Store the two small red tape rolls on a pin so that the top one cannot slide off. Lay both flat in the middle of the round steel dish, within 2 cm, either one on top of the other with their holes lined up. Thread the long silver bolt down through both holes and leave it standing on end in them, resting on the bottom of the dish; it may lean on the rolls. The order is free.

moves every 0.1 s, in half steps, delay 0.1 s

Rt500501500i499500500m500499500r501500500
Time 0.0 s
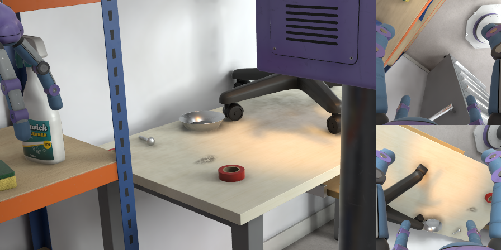C517 R595559626500600500406500466196t500390679i609500679m500609679r391500679 L420559472500600500576500565195t500610679i610500679m500390679r390500679

R491514508501494506500t500512500i488500500m500488500r512500500
R479536518505484515500
R468554526508476523500t500510500i489500500m500489500r511500500
R461564531511470529500t500506499i490500499m500490499r510500499
R457566532513470530500t500505500i489500500m500489500r511500500
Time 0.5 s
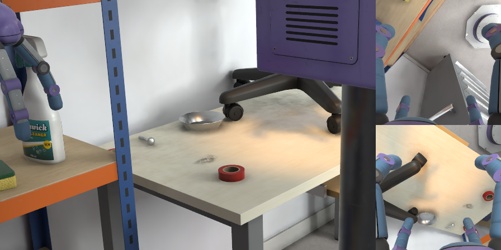C517 R588569631485599503414488451171t500404679i595500679m500595679r405500679 L420559472500600500576500565195t500610679i610500679m500390679r390500679

R457568534517470532500t500505500i489500500m500489500r511500500
R457568535520472535500t500507500i488500500m500488500r512500500
R461564533522474535500t500508500i489500500m500489500r511500500
R468552528521480531500t500509500i489500500m500489500r511500500
R476540524522484525500t500509500i488500500m500488500r512500500
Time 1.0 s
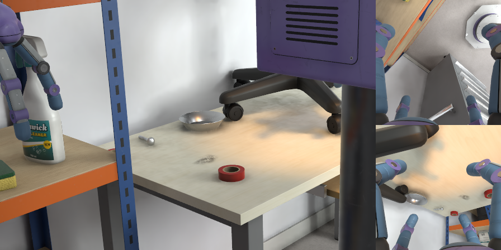C517 R578585639456589511434476429143t500415679i577500679m500577679r423500679 L420559472500600500576500565195t500610679i610500679m500390679r390500679

R483534521522486523500t500509500i488500500m500488500r512500500
R487532518524488522500t500509500i488500500m500488500r512500500
R488532516526490522500t500509500i488500500m500488500r512500500
R488528512528492522500t500509500i488500500m500488500r512500500
R491526510528492522500t500511500i488500500m500488500r512500500
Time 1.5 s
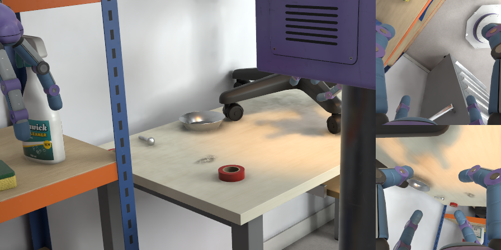C517 R573593644437575523447481417111t500429679i560500679m500560679r440500679 L420559472500600500576500565195t500610679i610500679m500390679r390500679

R491524506532494521500t500512500i488500500m500488500r512500500
R488524502538498522500t500512500i487500500m500487500r513500500
R485522496544502519500t500512500i487500500m500487500r513500500
R485518492545506515500t500512500i487500500m500487500r513500500
R487512492538506510500t500512500i487500500m500487500r513500500
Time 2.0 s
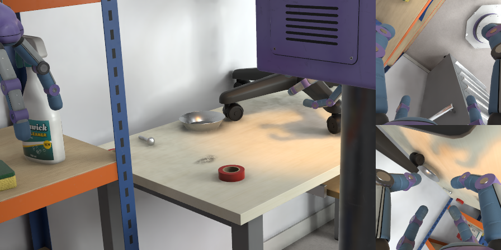C517 R570598645426551544450503413074t500448679i541500679m500541679r459500679 L420559472500600500576500565195t500610679i610500679m500390679r390500679

R491504493525506506500t500512500i487500500m500487500r513500500
R493500495515504504500t500512500i487500500m500487500r513500500
R493498495511504502500t500513499i493500499m500493499r507500499
R493500497511504502500t500513500i493500499m500493499r507500499
R493502497510504500500t500512500
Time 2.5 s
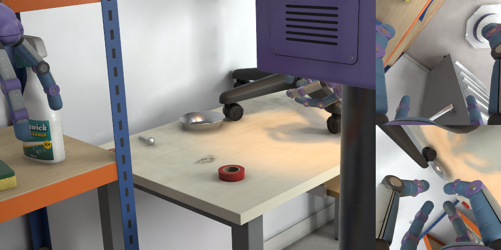C517 R568598644427541554447515417040t500467679i526500679m500526679r473500679 L420559472500600500576500565195t500610679i610500679m500390679r390500679

R494502499512504500500t500501499i495500498m500495498r505500498
R490500500514506498500t500502500i499500500m500499500r501500500
R486500498518510497500t500506498i493500497m500493497r507500497
R482500499523514494500t500516493i482500490m500482490r518500490
R478502500527518489500t500500501i501500501m500501501r499500501
